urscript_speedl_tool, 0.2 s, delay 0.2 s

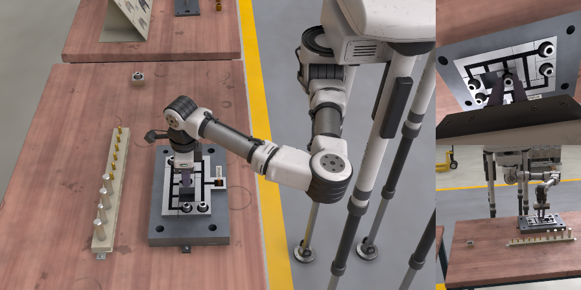R -91 968 871, 0 100 0, -3 0 100, 19. Base. Camera 1895, -1 70 72, 100 1 0

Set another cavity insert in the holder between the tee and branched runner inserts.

speedl(in_tool([0.001, 0.002, 0.019, 0.00, 0.00, 0.00]), a=5)
rq_move(255)
set_base([0.000, 0.000, 0.00])
